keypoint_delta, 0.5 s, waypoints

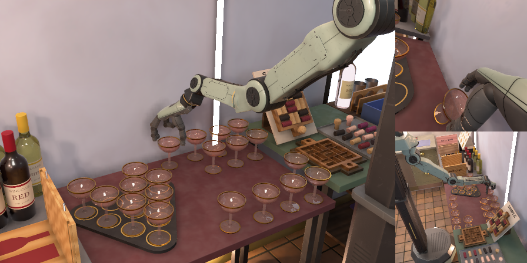R -96 778 1483, 0 100 0, -92 0 39, 93, tips 20 0 149, 31 112 150, 8 112 150, -13 48 80. Base. Camera 1638, 1 45 89, 100 -2 0

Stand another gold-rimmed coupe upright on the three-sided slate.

R500511500473499511526499489t500508500i500491500m500491500r500500500 B500500500
